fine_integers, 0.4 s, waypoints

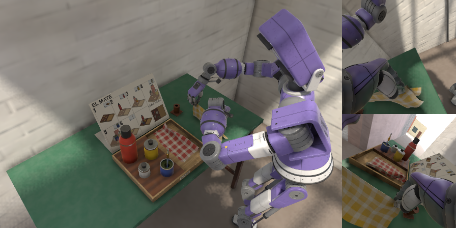R 474 -254 125, -1 1 -100, 58 81 0, 0, tips 14 35 124, 21 46 124, 7 47 124, -12 47 122. L 293 -156 126, -2 0 -100, 23 97 0, 0, tips 17 -34 124, 21 -47 125, 4 -42 123, -13 -47 122. Base. Camera 246 915 1154, 22 -69 -68, -95 -31 0
47448,-25398,12474,-9509,-29760,-119,0,1441,3515,12354,2071,4628,12428,738,4691,12415,-1214,4716,12161,29284,-15646,12593,-3694,-31008,-9,0,1679,-3387,12383,2090,-4700,12455,378,-4235,12299,-1266,-4701,12160,0,0,0

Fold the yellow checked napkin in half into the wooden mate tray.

50850,-17985,17585,-9924,-29447,-236,0,1955,6929,10699,1860,2632,11388,511,3887,11945,-1213,4754,12164,32233,-8971,17610,-3409,-30828,-200,41,1968,-6787,10761,1826,-2633,11407,474,-3575,11861,-1259,-4752,12114,-3,-6,0
